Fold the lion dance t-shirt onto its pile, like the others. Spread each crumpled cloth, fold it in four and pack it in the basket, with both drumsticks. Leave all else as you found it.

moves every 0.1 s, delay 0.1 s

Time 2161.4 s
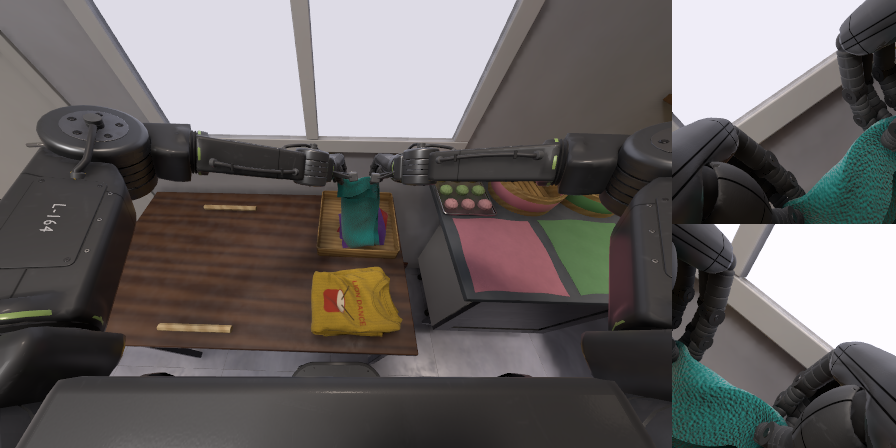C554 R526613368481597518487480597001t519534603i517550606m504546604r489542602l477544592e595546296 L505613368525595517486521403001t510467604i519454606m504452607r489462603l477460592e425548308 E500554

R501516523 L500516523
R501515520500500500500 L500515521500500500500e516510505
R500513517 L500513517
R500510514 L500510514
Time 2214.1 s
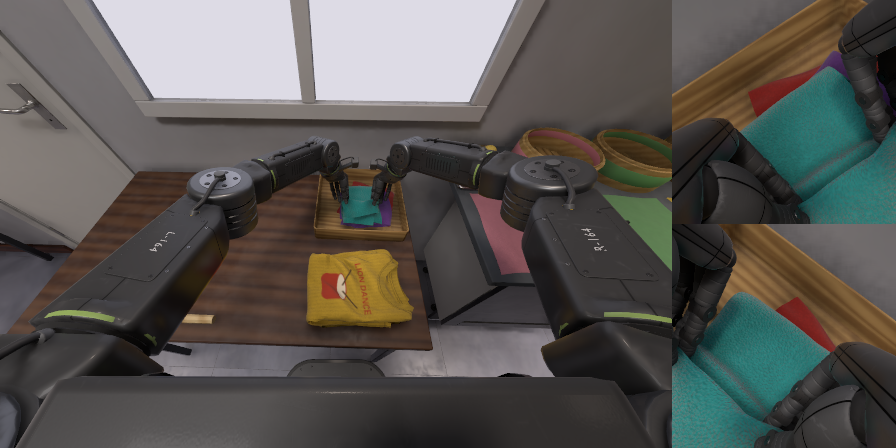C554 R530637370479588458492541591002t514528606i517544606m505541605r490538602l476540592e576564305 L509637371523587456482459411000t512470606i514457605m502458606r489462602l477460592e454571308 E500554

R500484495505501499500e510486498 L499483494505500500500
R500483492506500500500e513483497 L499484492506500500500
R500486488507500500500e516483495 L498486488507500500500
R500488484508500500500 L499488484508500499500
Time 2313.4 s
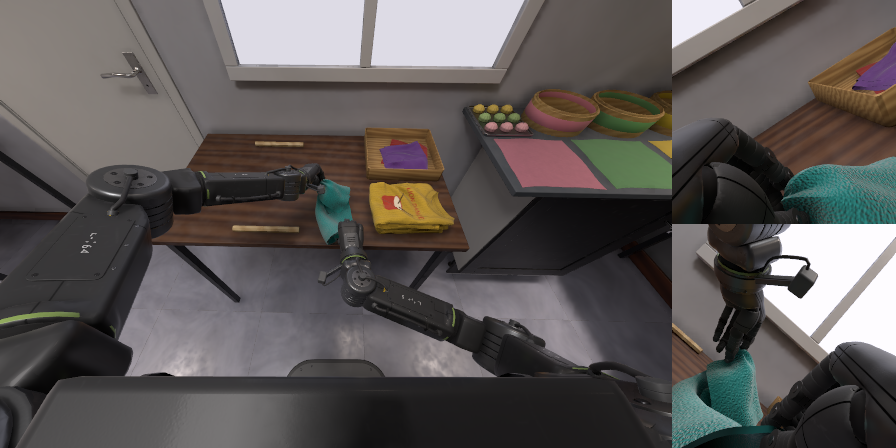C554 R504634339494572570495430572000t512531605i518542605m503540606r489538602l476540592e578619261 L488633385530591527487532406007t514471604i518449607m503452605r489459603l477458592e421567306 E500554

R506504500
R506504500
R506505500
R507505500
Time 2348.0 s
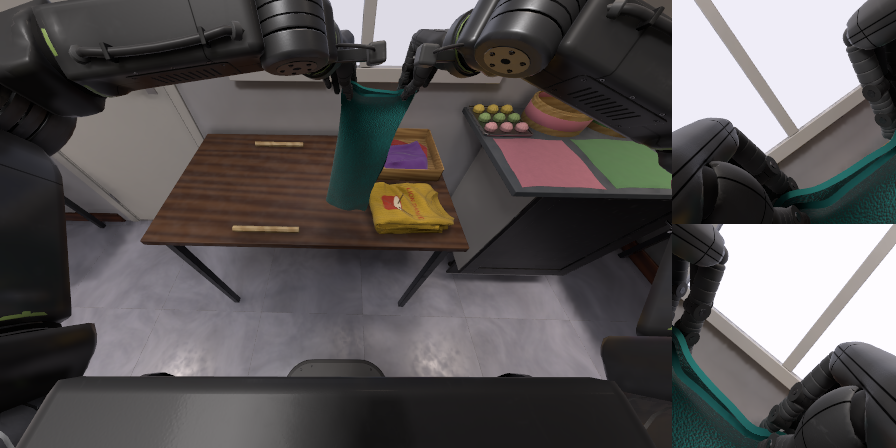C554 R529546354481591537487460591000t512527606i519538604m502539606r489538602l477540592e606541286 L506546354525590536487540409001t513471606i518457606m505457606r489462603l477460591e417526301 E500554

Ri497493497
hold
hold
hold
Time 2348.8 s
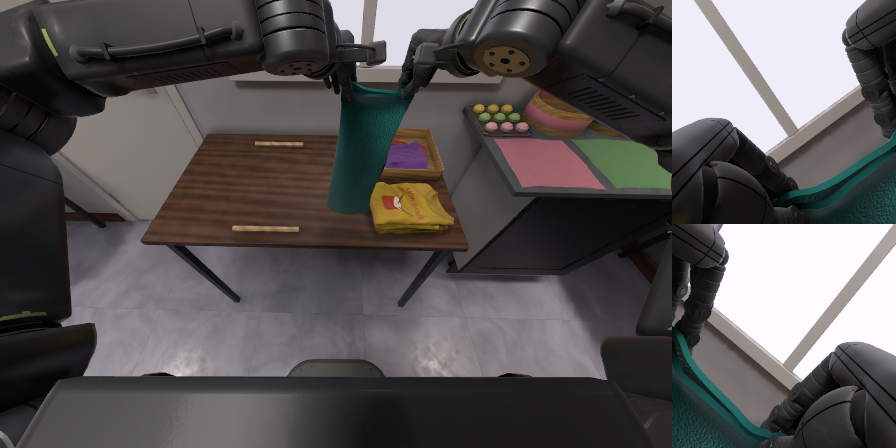C554 R529546354481591537487460591000t512527606i518539604m503539606r489538602l477540592e606541286 L506546354525590536487540409001t513471606i518457606m505457606r489462603l477460591e417526301 E500554

hold
hold
hold
hold
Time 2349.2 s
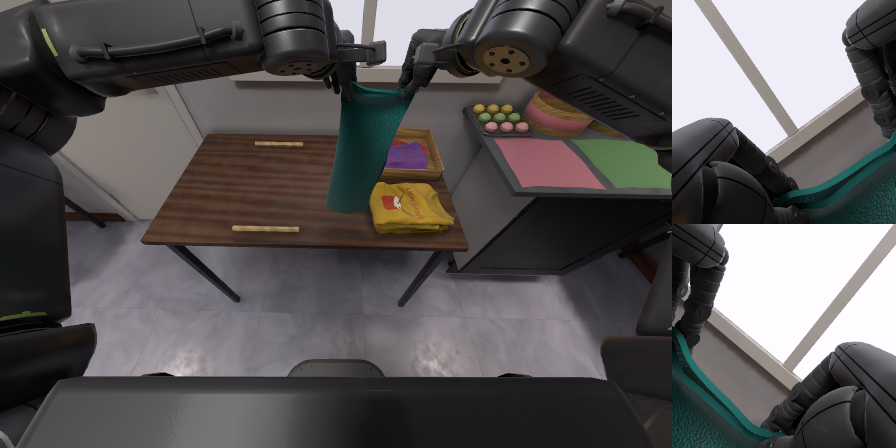C554 R529546354481591537487460591000t512527606i518539604m503539606r489538602l477540592e606541286 L506546354525590536487540409001t513471606i518457606m505457606r489462602l477460591e417526301 E500554

hold
hold
hold
hold
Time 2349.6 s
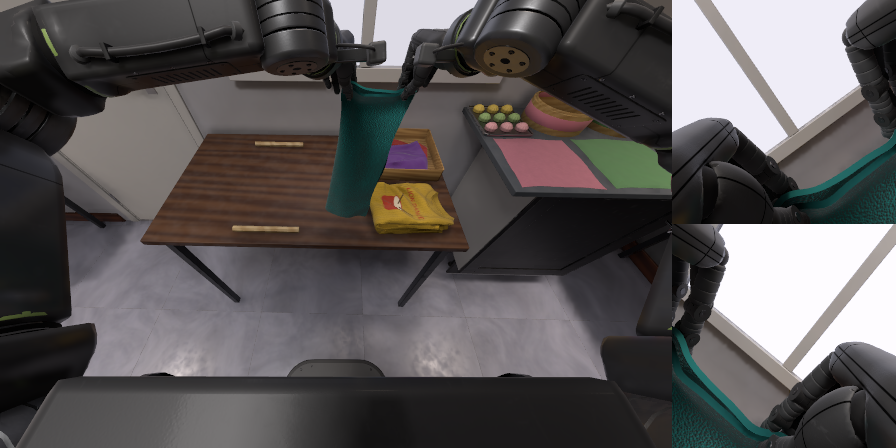C554 R529546354481591537487460591000t512527606i518539604m503539606r489538602l477540592e606541286 L506546354525590536487540409001t513471606i518457606m505457606r489462602l477460591e417526301 E500554

hold
hold
hold
hold
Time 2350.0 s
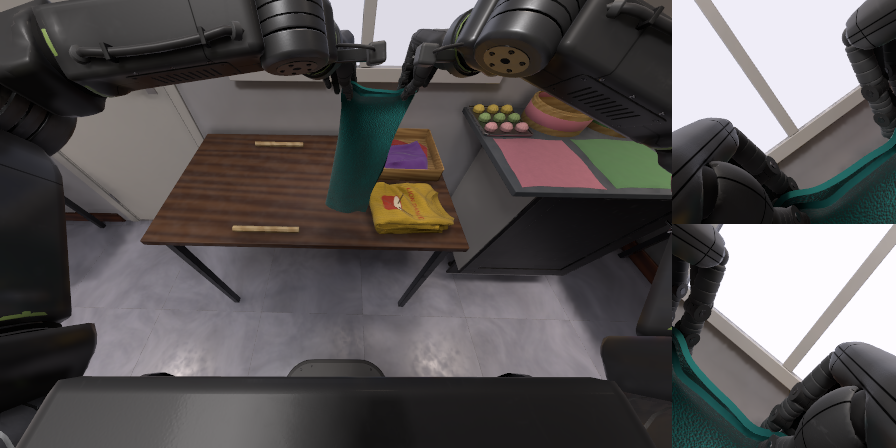C554 R529546354481591537487460591000t512527606i518539605m503539606r489538602l477540592e606541286 L506546354525590536487540409001t513471606i518457606m505457606r489462602l477460591e417526301 E500554

B502498500
B509494500
B518487500
B528480500
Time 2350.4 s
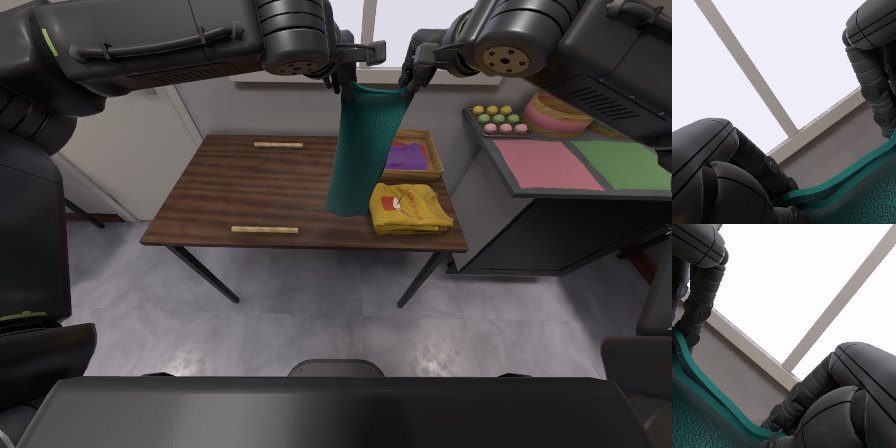C554 R529546354481591538487460591000t512527605i518539605m503539606r489538602l477540592e607541287 L506546354525590536487541410001t513471606i518457606m505457606r489462602l477460591e418526302 E500554

B536474501
Rt503521493i499491496m501495497 B543469501
Rt502520493i499492496 B548465501
B553462501
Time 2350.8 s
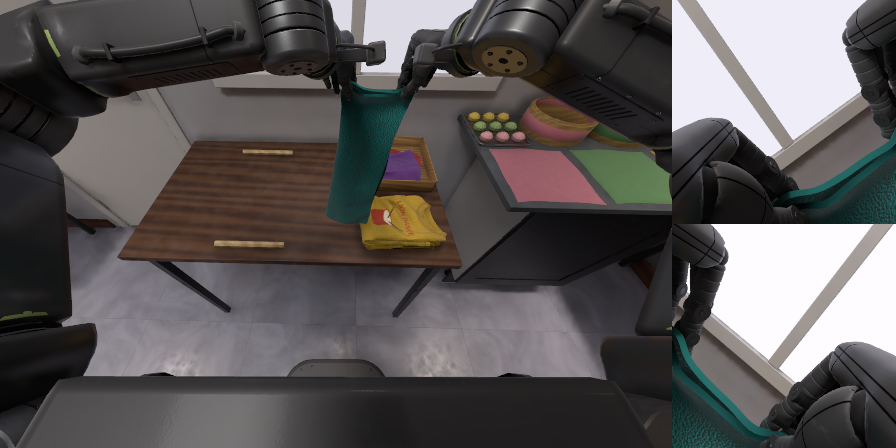C554 R529546354481591537487460591000t512527606i519539605m504539606r489538602l477540592e604541284 L506547354525590536487540409001t513471606i518457606m505457606r489462602l477460591e416526299 E500554

B556460501
B557459500
B556459500
Rt502519494 B554461501
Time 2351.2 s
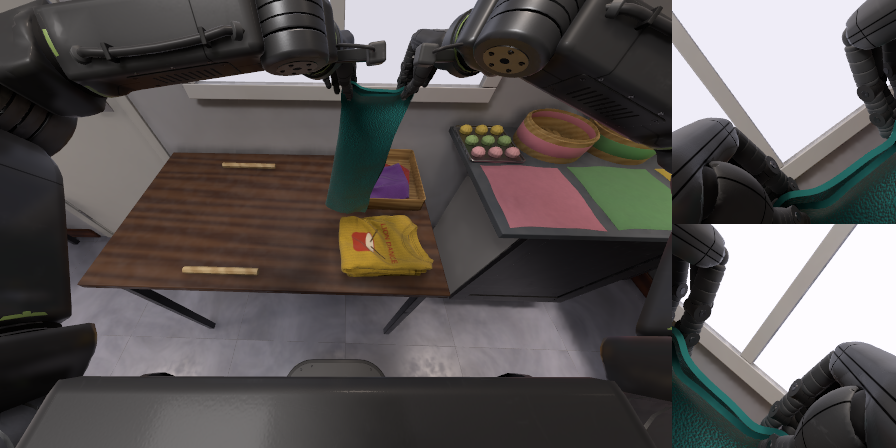C554 R529546354481591537487460591000t512528605i518540605m504539606r489538602l477540592e604541283 L506546354525590536486540409001t513471606i518457606m505457606r489462603l477460591e415526298 E500554

L499498497 B550463501
B545467501
B538472501
B531478500
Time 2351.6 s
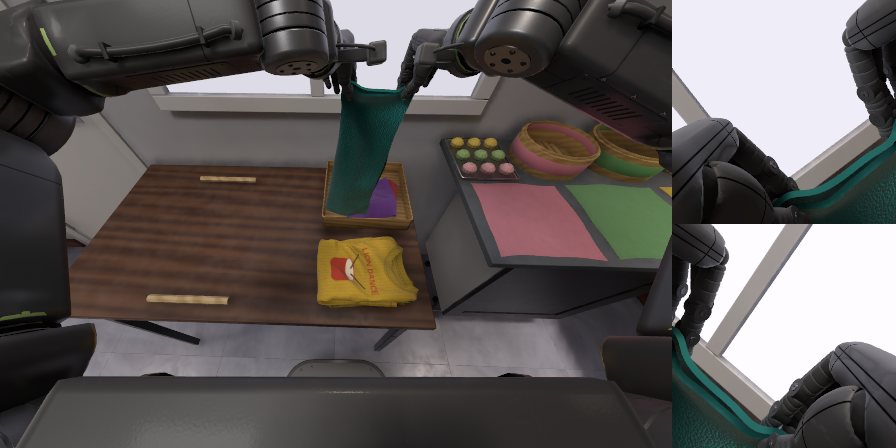C554 R529546353481591537487460591000t512528606i518541605m504540606r489538602l477540592e604540283 L506546353525590536486540409001t512471606i518457606m505457606r489462602l477460591e415526298 E500554

B522485500
B513491500
hold
hold
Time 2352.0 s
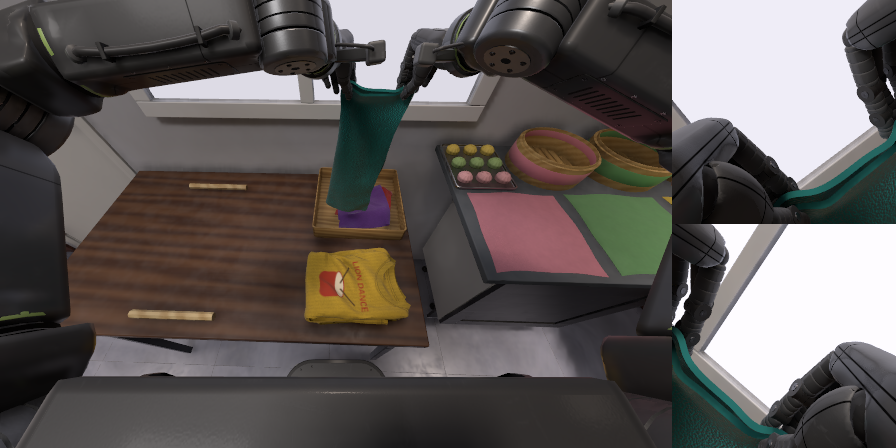C555 R529546353481591537487460591000t512528606i518541605m504540606r489538602l477540592e605540285 L505546353525590536487540409001t512471606i518457606m505457606r489462602l477460591e416526299 E500554

hold
hold
hold
hold
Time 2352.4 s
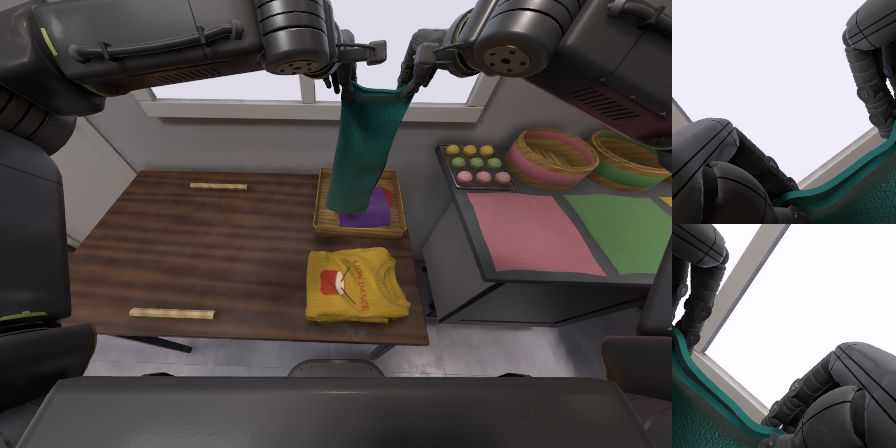C554 R529546354481591537487460591000t512528606i518541605m504540606r489538602l477540592e606541287 L506546354525590536486540410001t512471606i518457606m505457606r489462603l477460591e417526301 E500554

hold
hold
L499499498
hold
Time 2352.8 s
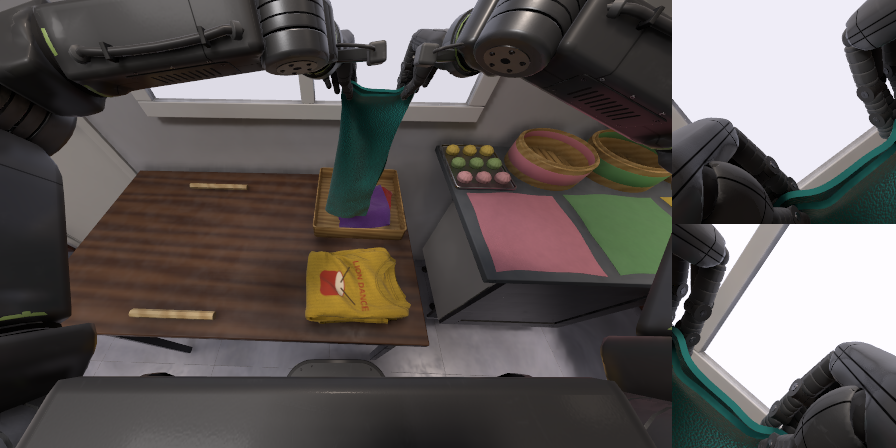C554 R529546354481591537487460591000t512528606i518541605m504540606r489538602l477540592e606541286 L506546353525590536486540409001t512471606i518457606m505457606r489462603l477460591e417526301 E500554

hold
hold
hold
hold
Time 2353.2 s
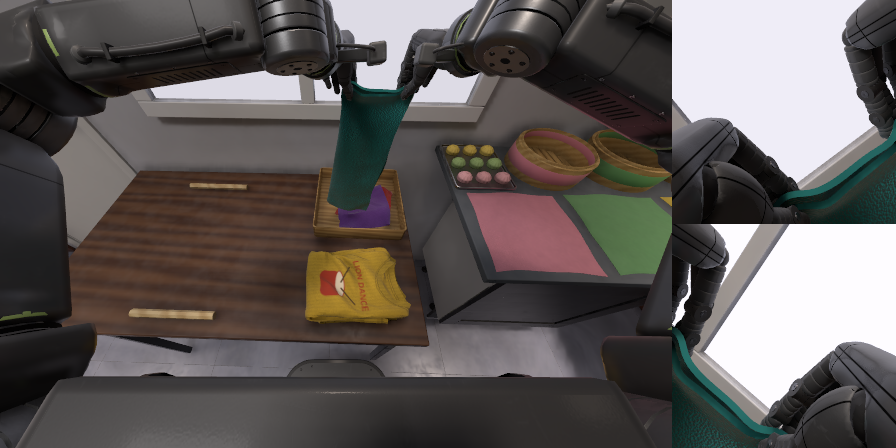C554 R529546354481591537487460591000t512528606i518541605m504540606r489538602l477540592e606540286 L506546354525590536487540409001t512471606i518457606m505457606r489462603l477460591e417526301 E500554

hold
hold
hold
hold
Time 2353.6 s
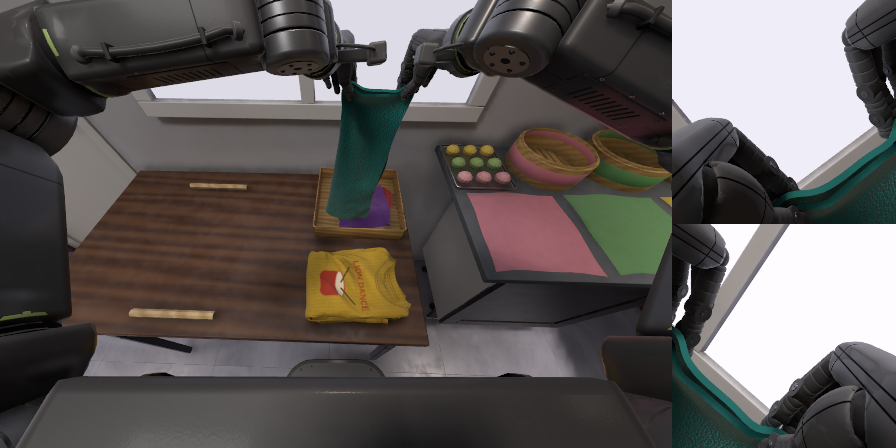C554 R529546354481591537487460591000t512528606i518541605m504540606r489538602l477540592e606541286 L506546354525590536486540409001t512471606i518457606m505457606r489462602l477460591e417526301 E500554

hold
hold
hold
hold
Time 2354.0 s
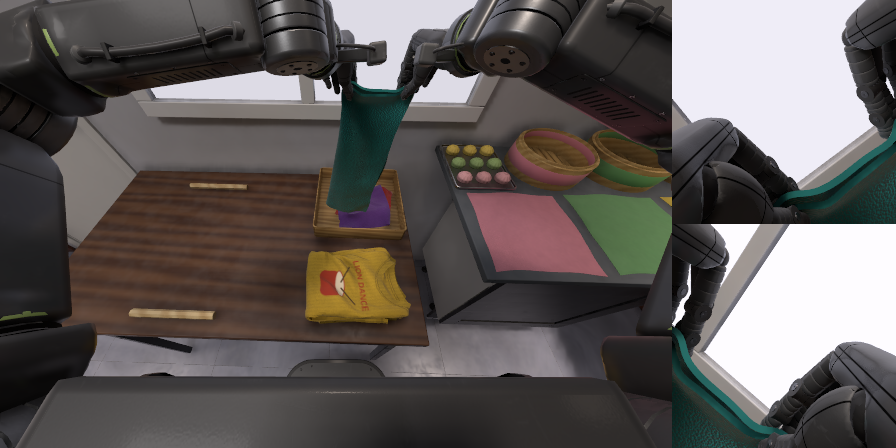C554 R529546354481591537487460591000t512528606i518541605m504540606r489538602l477540592e606541286 L506546354525590536487540409001t512471606i518457606m505457606r489462602l477460591e417526301 E500554

hold
hold
hold
hold
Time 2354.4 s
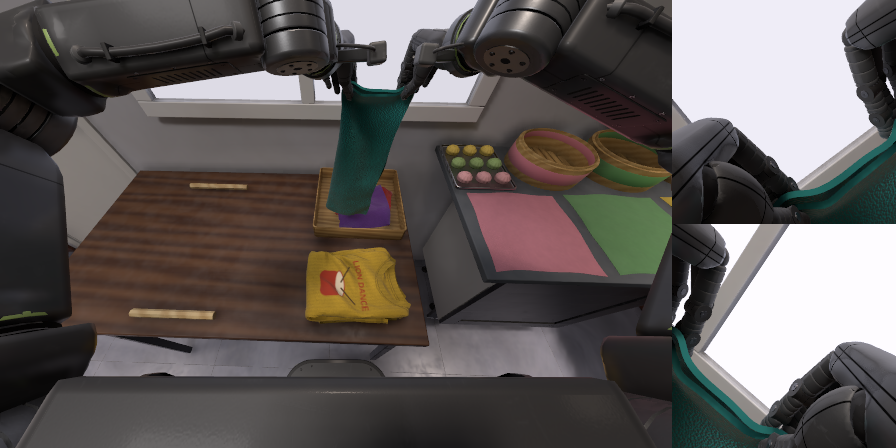C554 R529546354481591537487460591000t512528606i518541605m504540606r489538602l477540592e606541286 L506546354525590536486540409001t512471606i518457606m505457606r489462602l477460591e417526301 E500554

hold
hold
hold
hold
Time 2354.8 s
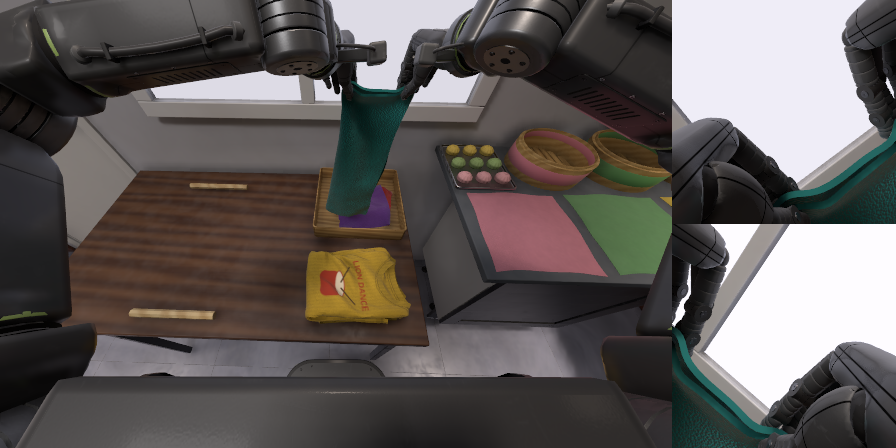C554 R529546354481591537487460591000t512528606i518541605m504540606r489538602l477540592e606541286 L506546354525590536486540409001t512471606i518457606m505457606r489462602l477460591e417526301 E500554

hold
hold
hold
hold
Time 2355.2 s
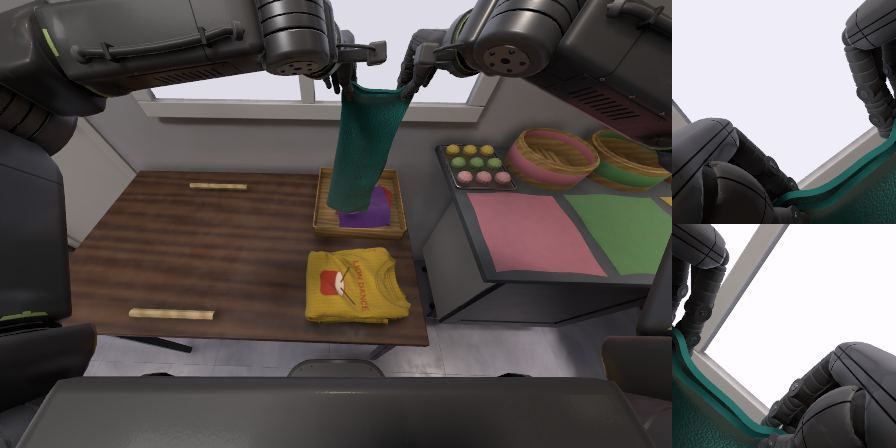C554 R529546354481591537487460591000t512528606i518541605m504540606r489538602l477540592e606541286 L506546354525590536487540409001t512471606i518457606m505457606r489462602l477460591e417526301 E500554

hold
hold
hold
hold
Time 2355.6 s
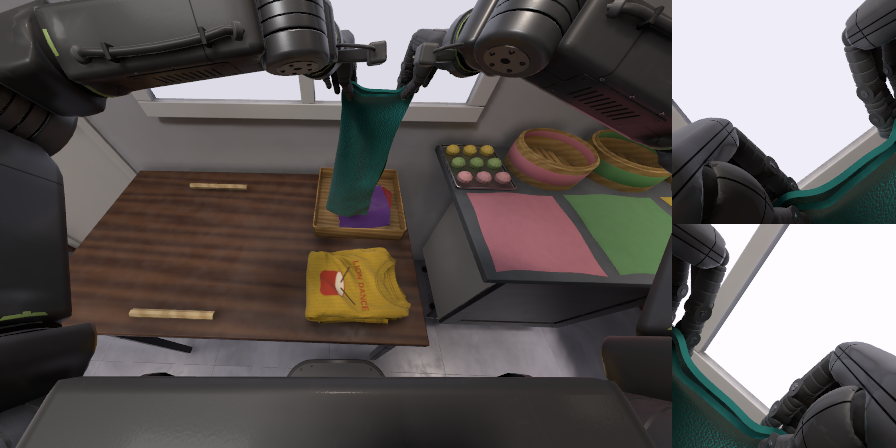C554 R529546354481591537487460591000t512528606i518541605m504540606r489538602l477540592e606541286 L506546354525590536487540409001t512471606i518457606m505457606r489462602l477460591e417526301 E500554

hold
hold
hold
hold
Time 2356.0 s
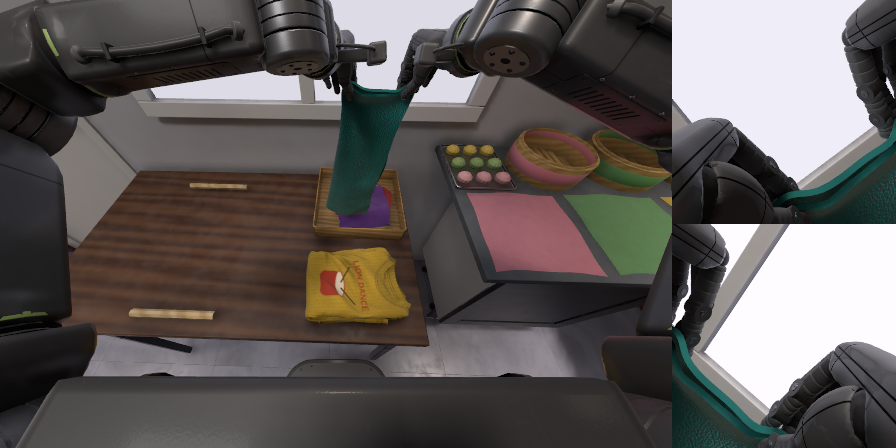C554 R529546354481591537487460591000t512528606i518541605m504540606r489538602l477540592e606541286 L506546354525590536486540409001t512471606i518457606m505457606r489462603l477460591e417526301 E500554

hold
hold
R500501499 L500501499
R501502499499500500500 L502503499499500500500
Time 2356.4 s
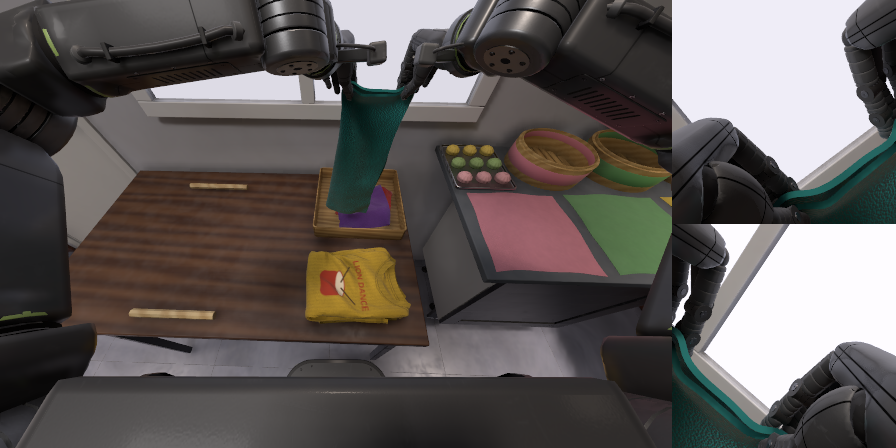C554 R529546354481591537487460591000t512528606i518541605m504540606r489538602l477540592e606541286 L506546354525590536486540409001t512471606i518457606m505457606r489462602l477460591e417526301 E500554

R503504499498500500500 L503506499498500500500
R505505500497500500500 L505508499497500500500
R505506500 L506510500497500500500
R506506500497500500500 L506511500497500500500
